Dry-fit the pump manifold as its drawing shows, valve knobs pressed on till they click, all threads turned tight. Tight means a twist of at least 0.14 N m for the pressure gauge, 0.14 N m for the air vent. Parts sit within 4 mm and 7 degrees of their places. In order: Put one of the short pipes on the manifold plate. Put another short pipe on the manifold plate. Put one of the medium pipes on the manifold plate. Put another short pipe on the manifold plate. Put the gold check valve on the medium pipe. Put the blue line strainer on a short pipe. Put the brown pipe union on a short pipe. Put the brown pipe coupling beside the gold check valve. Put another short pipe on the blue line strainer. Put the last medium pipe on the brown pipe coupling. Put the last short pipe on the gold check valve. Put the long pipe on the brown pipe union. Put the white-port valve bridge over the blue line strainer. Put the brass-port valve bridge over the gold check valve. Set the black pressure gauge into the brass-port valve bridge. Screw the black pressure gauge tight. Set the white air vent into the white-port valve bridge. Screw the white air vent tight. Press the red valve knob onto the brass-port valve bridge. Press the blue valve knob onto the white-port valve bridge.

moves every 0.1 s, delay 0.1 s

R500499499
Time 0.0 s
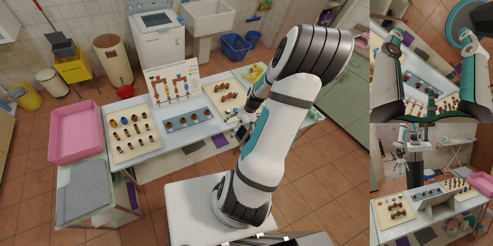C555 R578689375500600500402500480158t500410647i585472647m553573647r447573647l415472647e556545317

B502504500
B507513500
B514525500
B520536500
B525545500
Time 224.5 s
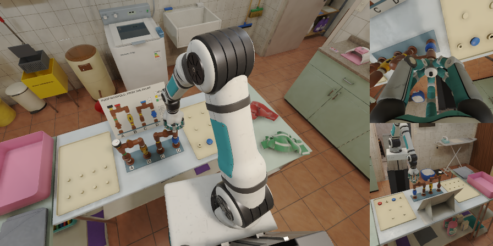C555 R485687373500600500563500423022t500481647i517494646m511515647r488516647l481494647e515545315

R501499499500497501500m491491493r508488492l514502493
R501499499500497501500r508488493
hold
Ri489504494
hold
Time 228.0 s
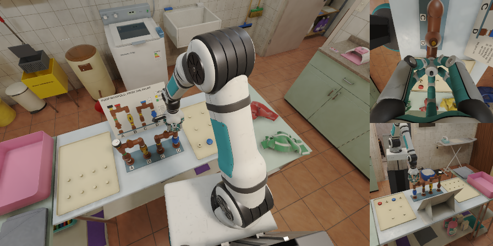C555 R485687373500600500558500581024t500480648i521493647m512516648r489516648l481494647e515545315

R501500499500550500500t500508496i488504494m493491494r506491494l509503495
R501500499500551501500t500513494i483506491m489486490r509485490l514504491
R501499499501551501500t500513494i482506490m489485490r510484490l515505491
R502499499501551500500
R501499499500551500500
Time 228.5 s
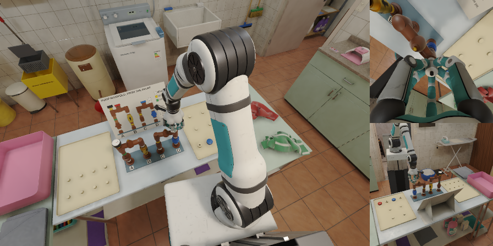C555 R485687373500600500600500509022t500481647i519494647m512515646r490515647l482494646e515545315

R501498500500551500500
R501498500500551500500
R501499499500548500500
R501499499500530500500
R501499499501511500500
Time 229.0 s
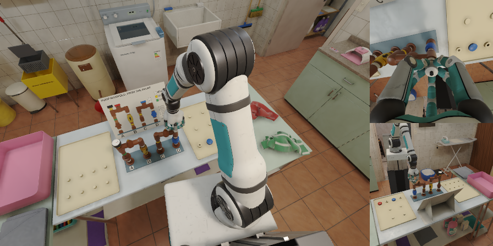C555 R485687373500600500569500428022t500481647i519494647m512515646r490515647l482494646e515545316

hold
hold
hold
Rt500509496i488504494m492490494r506489494l511503495
R502498499500499500500t500503499i496501499m498497499r502497499l503501499
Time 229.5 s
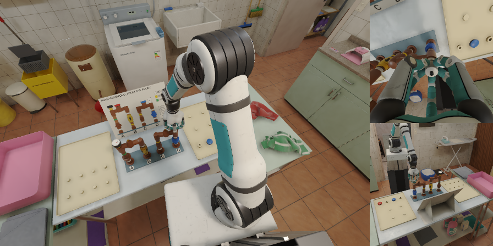C555 R485687373500600500566500425022t500481647i519494647m512515646r490515647l482494646e515545315

R502498499500497500500t500499500i501500500m500501500r500501500l499500500
R501499499500491501500
R501499499500475500500t500499499m500500499r500500499
R502499499500458500500i500500499m501500499r500500499l499500499
R501499499500450500500t500497499i503499499m502502499r498502499l497499499
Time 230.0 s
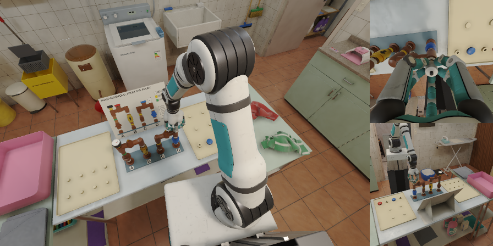C555 R485687373500600500589500454026t500478647i521494647m512517647r489517647l480493646e515545315

R501499500500449500500t500495500i506498500m504505500r495506500l494498500
R501499500500448500500i504498500m503504500r496505500
R502499499500447500500r497503500l497499500
R502499499500447500500m500501500r499500500
R501499499500447500500i499500500
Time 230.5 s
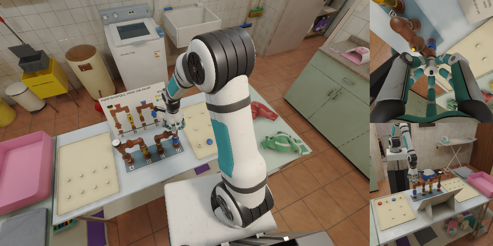C555 R485687373500600500588500548037t500474647i525492646m516521646r485522646l475492646e515545315

R501499499500447500500l500500501
R501499499500447500500
R501499499500447500500
R501499499500448500500
R501499500500448500500
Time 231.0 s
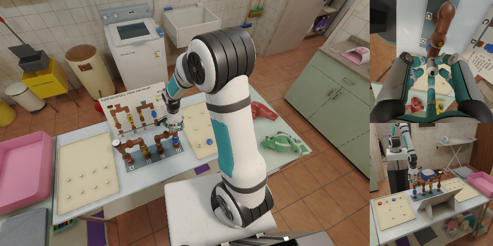C555 R485687373500600500517500599037t500474647i525492646m515521646r484521646l475492647e515545315

R502499500500447500500
R502499499500448500500
R501499499500449500500
R501499499500448500500
R501499499500447499500
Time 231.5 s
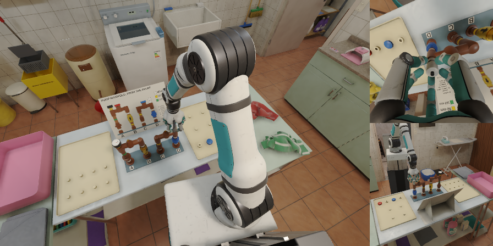C555 R485687373500600500421500562037t500474647i524492646m515521646r484521646l475492647e515545315

R501499499500447499500
R501499499500446500500
R502500499500447500500
R502499499500448500500
R501499499500448500500
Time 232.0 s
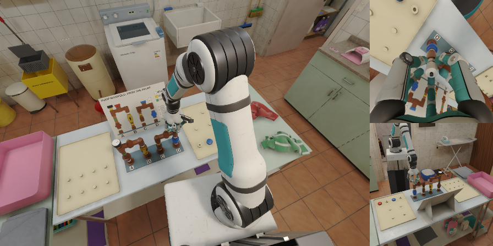C555 R485687373500600500403500477037t500474647i524492646m515521646r484521646l475492647e515545315

R501499499500448500500
R501499499500459500500
R501499499500480500500
hold
hold
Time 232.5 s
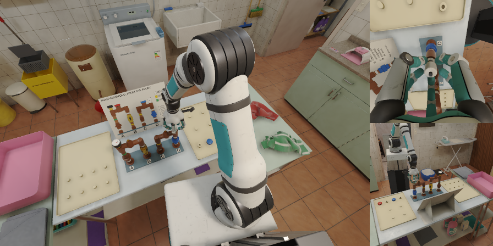C555 R485687373500600500438500421037t500474647i524492646m515521646r484521646l475492647e515545315

Rt500502500i499501500m499499500r501499500l502501500
Rt500505500i496502500m498496500r503496500l505502500
Rt500505500l506502500
R502499499500502501500t500505500i495501500m497496500r503496500l506502499
R502499499500505501500t500505500i495501500m497496500r503496500l506502499
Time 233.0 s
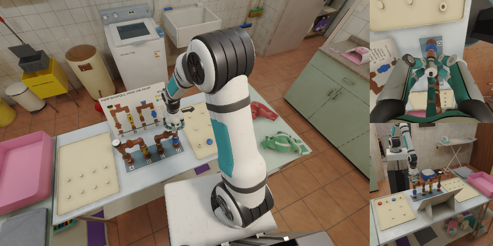C555 R485687373500600500437500422028t500479647i521493647m513518646r487518647l480493647e515545315

R501499500500510500500t500505500i495501500m497496500r503496500l506502500
R501499500500525500500t500502499i497501499m498498499r502497499l503501499
R501499499500542500500t500506496i491503495m494493495r505491494l509503494
R502500499500550500500t500510494i485506491m490488491r509486491l515504490
R501499499500551500500t500512493i484506490m489487490r509485490l517505489
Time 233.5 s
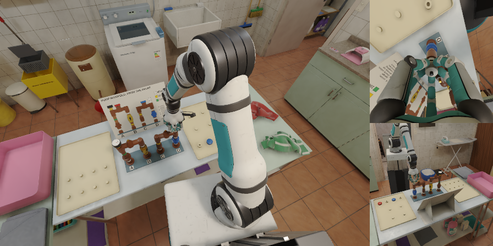C555 R485687373500600500405500468023t500481646i518494647m512515646r489516647l482494646e515545316

R501499499500551500500t500511494l516505491
R501499499501551500500m490488492
R501499499501551500500
R501498500500551501500m491488492
R501498500500551501500
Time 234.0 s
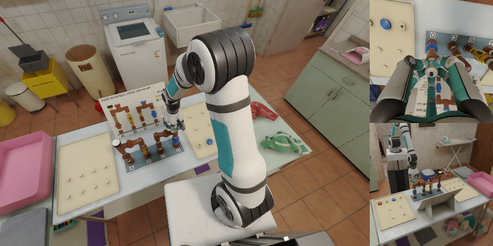C555 R485687373500600500414500551022t500482646i518494646m512515646r489516646l482494646e515545315

R502499499500551500500
R501499499500551500500
R501499499500551500500
R501498499500551501500
R502498499500551501500
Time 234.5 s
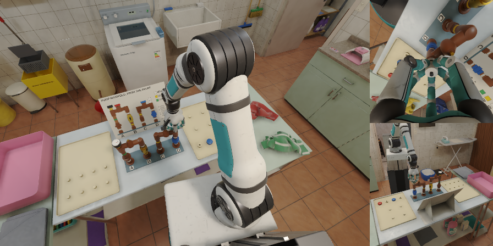C555 R485687373500600500502500600022t500482646i518494646m512515646r489516646l482494646e515545315

R502499499500551500500
R501499500500551500500
R501499500501551500500t500507497i490505495m492493495r505489494l511502495
R501499499501552500500i489506494m489492494r504487494l511500495
R501499499501552500500t500508496i487508492m486491492r504486493l512498494
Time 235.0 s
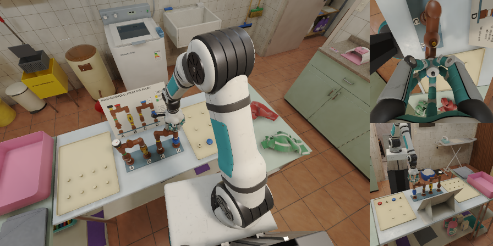C555 R485687373500600500577500564023t500482646i518492646m516514647r491517646l483498645e515545316

R502499499500550501500t500510495i487511491m483492491r504484492l515496493
R502499500500544501500t500510494i487513491m482493491r503483491l517494492
R501499500501537500500i490516492m480495491r500481492l518489493
R501499500501528500500i491519492m479495491r497480492l518486493
R501499499501520500500t500511494m480497491r495479492
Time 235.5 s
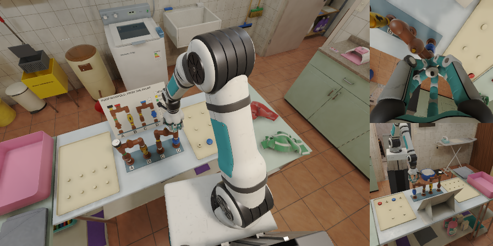C555 R485687373500600500599500490022t500482646i513487645m516511645r496519645l482503645e515545316

R501499499501514500500
R501499499500509500500i492517492m481498492l521487491
hold
R501499500501503500500
hold
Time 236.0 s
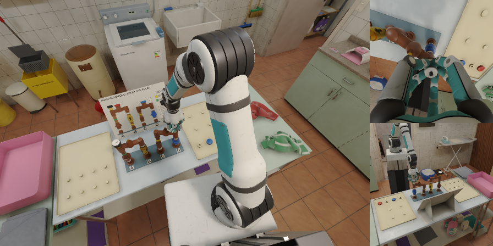C555 R485687373500600500597500474021t500481646i515491645m514511645r496519645l480502646e515545316

hold
R501499500500487500500
R501499500500473500500
R502499499501467500500t501512494m483498493
R502500499501467500500t501512494i491512493m485497494r497481492l523491490
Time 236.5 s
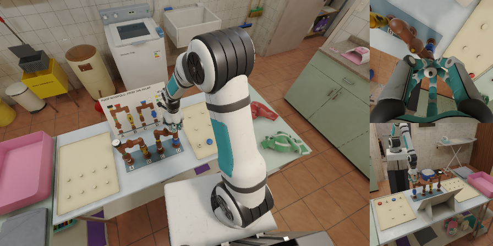C555 R485687373500600500600500501021t500480646i517497645m509514644r492517645l478497647e515545316

R501500499500471500500t501514493i493502496m491496495
R501500499500477500500i495495499m498495497r501484492
R501499499501487500500i496493500m500494498r503485492l525498488
Ri496492500m501495498l525499487
R501499499500499500500t500515492m501495499r503486493l525500487
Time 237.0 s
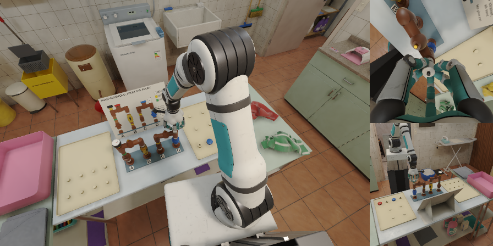C555 R485687373500600500591500541021t500478647i514502643m503515643r488513645l477492648e515545315

R501499500500500500500i495492499m501496499
hold
R502499499t500516491i494491499m501497499r502488494l525501487
Rt500513494i497498500r502491496l519502491
Rt500505499i498498500m500499500r501497499l507500498
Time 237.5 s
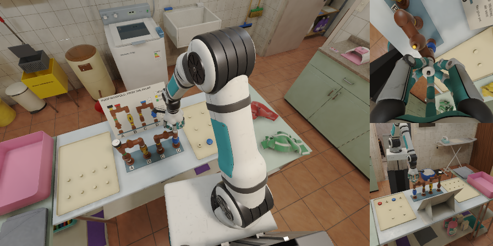C555 R485687373500600500591500541021t500477647i515500644m505514644r488513645l478493648e515545315

R501498499t500499500i500500499m500501500r499500500l500499500
R501497499r499500500l500499500
Rt500499499i501500499r499500499l500499499
R501497499m501501500r499500499l500499499
R501495499t500498499i503499500m502503500r498502499l498499499
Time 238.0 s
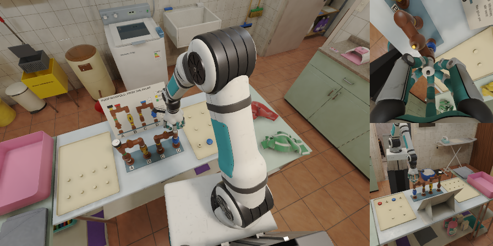C555 R485686373500600500591500541024t500475648i516501643m505515644r487515646l475492648e515545315

R501486499t500494499i508495502m507507501r495507500l495498499
R504477500t500492500i512492503m510509502r494510501l493498499
R516475502500503500500t500491499i514491502m512511502r493511501l492497499
R530479505500508500500t500491500i514492502m511511502r494511501l491497500
R543488509500513500500i510495501m508508501r495508501l493498500
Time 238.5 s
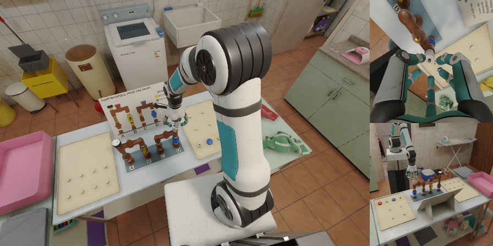C555 R489677374500600501592500538048t500465647i529492646m516525646r480525646l468489647e519541311

R552496511500516500500i506497501m505505501l496499500
R554506511500517500500
R553514510500517500500
R551521509500517499500m501500500
R549525510500518499500m501500500
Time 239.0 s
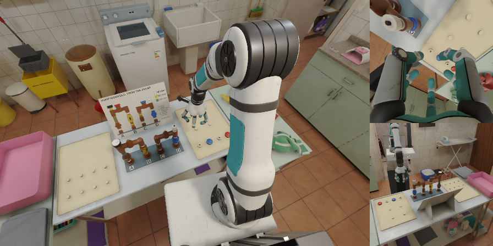C555 R516680380499600500600501509062t500461647i537488647m522532647r477531647l463488647e529540312

R547528510500518500500
R547531509500517500500
R546532508501517499500
R545533508501517499500
R544533509501518499500
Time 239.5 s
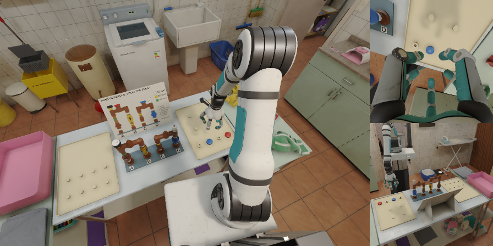C555 R541696385499600500597500476063t500461647i537488647m523532647r477531647l463488647e538548325

R543534509500518499500
R542534508500517500500
R542535508501517500500
R540537508501517499500
R536539507501516499500
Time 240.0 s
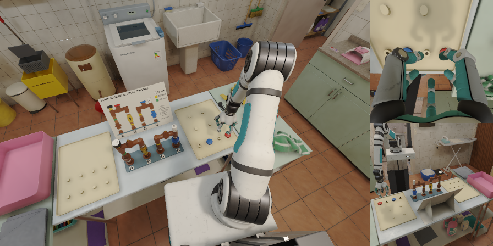C555 R566718390499600500582500443063t500461647i537488647m523532647r477531647l463488647e554567341

R528538505501512499500
R519534503501507499500
R509525501
R503516500
R500507500500500500500
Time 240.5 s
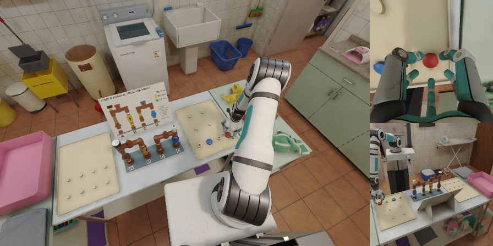C555 R575734392500600500574500433063t500461647i537488647m523532647r477531647l463488647e561581347

hold
hold
R500499499
hold
R499499499
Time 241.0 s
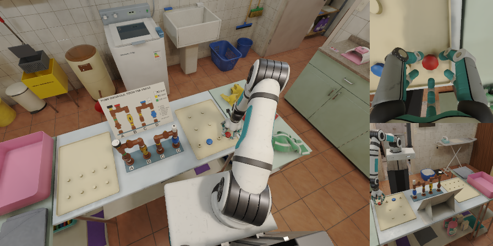C555 R575735392500600500574500433063t500461647i537488647m523532647r477531647l463488647e561581347

hold
R499499499
hold
hold
R499507498t500502500i498500500m499498500r502498500l502501500
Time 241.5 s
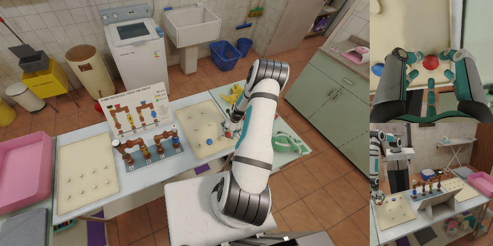C555 R575735392500600500574500433063t500461647i537488647m523532647r477531647l463488647e561581347

R498514498t500506500i495501500m497496500r504496500l505502500
R499514499m497496500r504495500l505502500
R500510499t500506500i495502500m497496500r503495500l505502500
R500505499t500506500i495502500m497496500r503495500l505502500
Rt500506500i495502500m497496500r503495500l505502500
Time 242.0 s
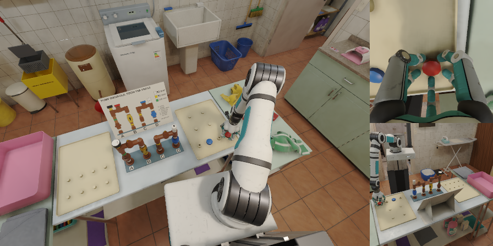C555 R574741392500600500574500433050t500468647i532490647m520527647r481526647l468490647e561586349

R500500499t500506500i495502500m497496500r504495500l505501500
Rt500506500i495502500m497496500r504495500l506501500
Rt500503500i495502500m497496500r501499500l506501500
Rt500502499i498500499m499499499r502498499l502500499
R499499499t500510495i486504494m492489494r509488493l513504494
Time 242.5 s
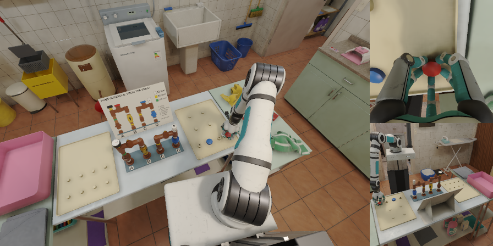C555 R574741392500600500574500433040t500474648i527492648m517524648r483523648l474492648e562586350

R498491498t500519490i475508486m485479486r516478485l524508486
R494481497t500524486i468510479m480473480r521472479l531510480
R484470494501499500500
R475463492500497500500
R468460490500496500500i470510481m482475482
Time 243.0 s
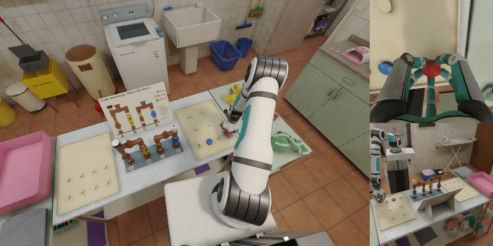C555 R569731390500600501575501434035t500476646i525492646m516521646r484521646l475493646e559579347

R465460489500496500500r521474480
R464461488500495500500
R464461488499495500500
R462462487499496501500
R461464487499496501500
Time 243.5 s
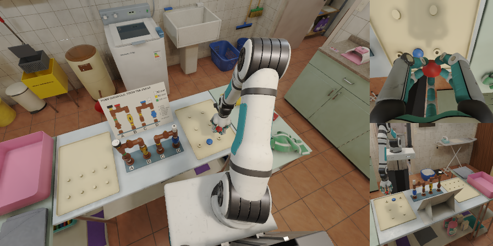C555 R548708384500600501581500441035t500476646i525492646m516521646r484521646l475493646e544556334

R460466487499495500500l531508481
R458468487500495500500
R457470486500496501500
R456472485500496501500
R455474485499495501500
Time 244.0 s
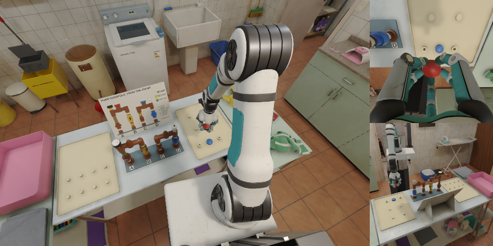C555 R527693378500600501585500447035t500476646i525492646m516521646r484521646l475493646e534546322

R454476486499495500500
R454477486500495500500
R454478485500495501500t500522488m481476481l531507481
R453480484499496501500
R452481485499496501500
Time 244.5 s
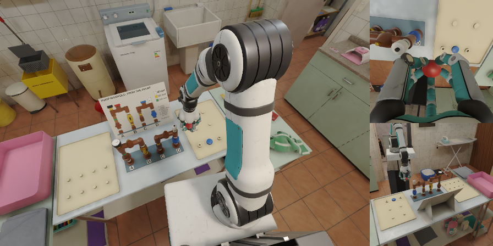C555 R502680370501600501590500456035t500476646i525492646m515521646r484521646l475493646e525539310

R452482485500495501500
R452483485500495501500
R452483485500496501500
R452484484499496501500
R451484484499495501500r522475480
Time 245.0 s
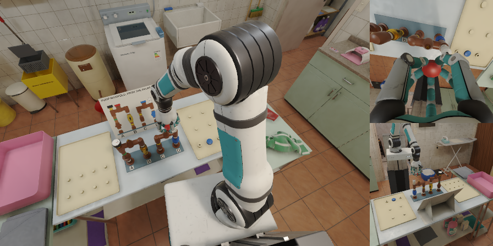C555 R475671362501600501593500463035t500476646i525492646m515521646r484521646l475492646e518538302

R451485484500495501500
R451486484500496501500
R451487484500496500500
R452490484499495500500
R453493485499496501500
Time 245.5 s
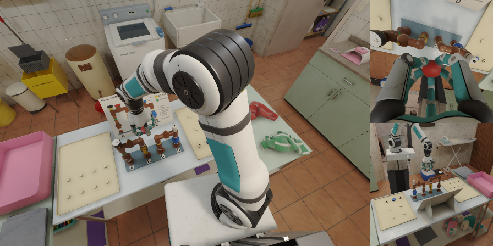C555 R447664354501600501596499471035t500476646i525492646m515521646r484521646l475492646e509539299

R458499486500497501500
R465505488500498501500
R476511491
R485514495
R494512497
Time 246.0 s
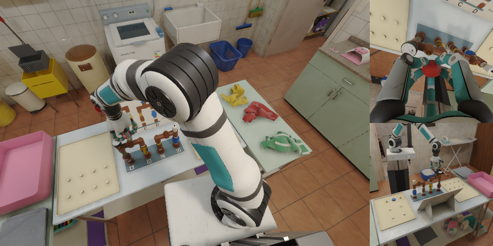C555 R428668348501600500597499476035t500476646i525492646m515521646r484521646l475492646e496546300

R499509498
R502504499
hold
Rr523475480
hold
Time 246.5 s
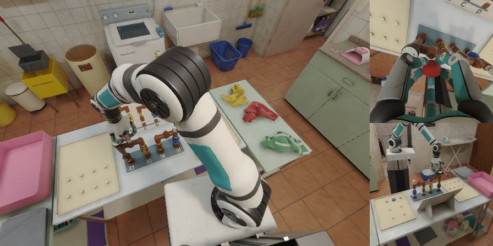C555 R427670348500600500597500475035t500476646i525492646m515521646r484521646l475492646e495547301

R501499499
hold
hold
R502499499
hold
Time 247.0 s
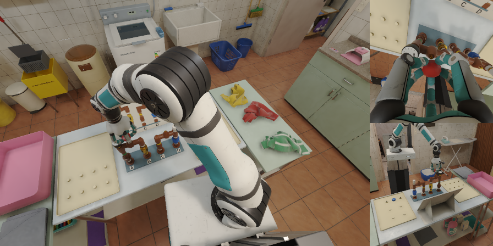C555 R427670348500600500597500475035t500476646i525492646m515521646r484521646l475492646e495547301

hold
hold
R499506502
R497514504
R497514503
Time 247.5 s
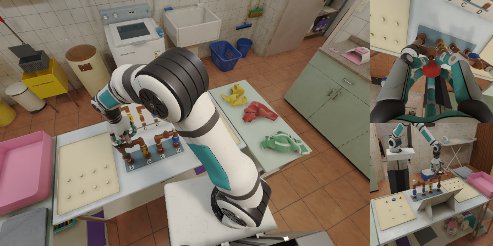C555 R426674349500600500597500475035t500476646i525492646m515521646r484521646l475492646e493549303

R499510501
R501508499
R502509498
R502509499
R501509499
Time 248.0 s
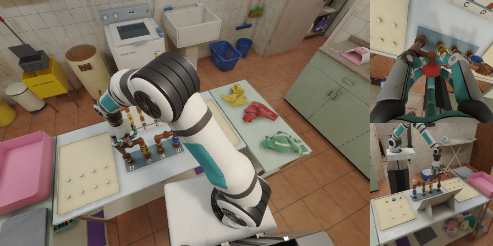C555 R426679349500600500597500475035t500476646i525492646m515521646r484521646l475492646e491551304

R501509499
R501508499
R502507499
Ri470509482m481476482r523476480l531507481
hold
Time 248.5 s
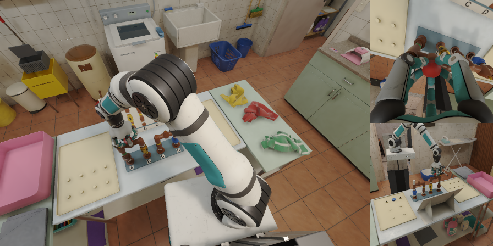C555 R425681350500600500597500475035t500476646i525492646m515521646r484521646l475492646e489553305

hold
R502503499
R502499499
R502496499
R502494500
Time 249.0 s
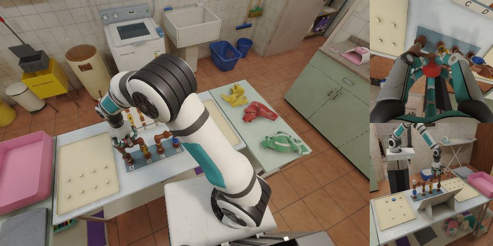C555 R425681349500600500597500475035t500476646i525492646m516521646r484521646l476492646e490552305

R502494500
R502495499
hold
hold
hold
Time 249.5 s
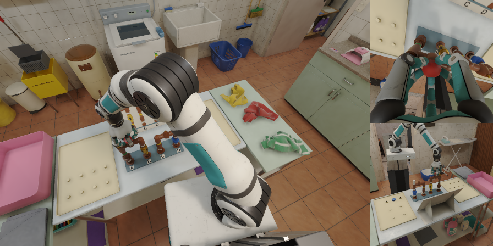C555 R426680349500600500597500475035t500476646i525492646m516521646r484521646l476492646e490552304

R501502499
R501505499
R501504499
Rt499522488r523476480l531506481
hold
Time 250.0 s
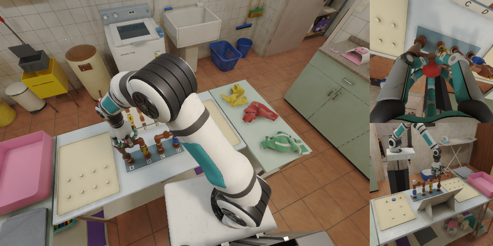C555 R425681349500600500597500475035t500476646i525492646m516521646r484521646l476492646e490552305

hold
Rt500512495i483505493m489487493r513487492l517503492
R502500499t500500499i499500500m500499500r500499500l501500500
R502499499t500499500i500500499m500501500r500501500l499500500
R502499499i500500499
